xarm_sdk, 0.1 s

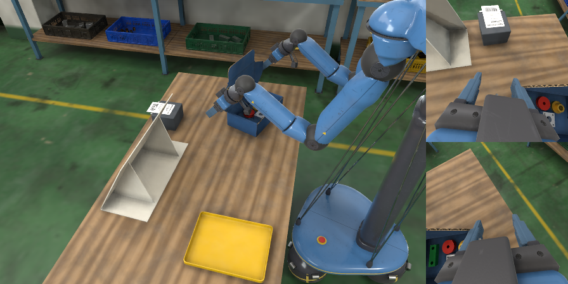R 605 -208 160, 64 -5 -77, -8 -100 0, 66. L 638 230 160, 64 -6 -76, -9 -100 0, 67. Base. Camera 28 1171 1027, 40 -61 -69, -85 -52 -4
right.set_servo_cartesian([604.7, -208.3, 159.6, -180.0, -40.0, -4.6])
right.set_gripper_position(598)
left.set_servo_cartesian([638.3, 229.6, 160.0, -179.8, -40.1, -5.5])
left.set_gripper_position(605)
base.move(0.0, 0.0, 0.0)

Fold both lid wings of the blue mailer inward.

right.set_servo_cartesian([592.7, -197.1, 160.9, -179.4, -41.9, 2.1])
right.set_gripper_position(628)
left.set_servo_cartesian([625.4, 220.3, 161.0, -180.6, -42.0, -11.9])
left.set_gripper_position(635)
base.move(-0.4, 0.0, 0.0)
